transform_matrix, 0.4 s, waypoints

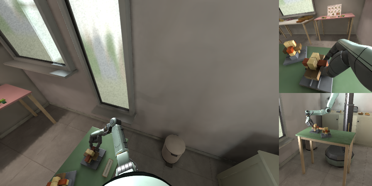R 469 327 851, -60 27 -75, 42 91 -2, 7, tips 19 35 148, 21 73 150, 7 48 78, -13 46 71. Base. Head -4 40. Camera 115 -5 1683, 76 -5 -64, -6 -100 0
matrix: -0.676 0.422 -0.604 0.469 0.327 0.906 0.268 0.327 0.661 -0.017 -0.751 0.851; gripper: 0.007; thumb: 0.019 0.035 0.148; index: 0.021 0.073 0.150; middle: 0.007 0.048 0.078; ring: -0.013 0.046 0.071
base: 0.000 0.000 0.000
head: -0.063 0.699

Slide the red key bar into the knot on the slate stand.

matrix: -0.676 0.422 -0.605 0.472 0.327 0.906 0.268 0.326 0.661 -0.017 -0.750 0.851; gripper: 0.000; thumb: 0.020 0.045 0.145; index: 0.023 0.062 0.147; middle: 0.007 0.049 0.078; ring: -0.013 0.045 0.071
head: -0.063 0.702
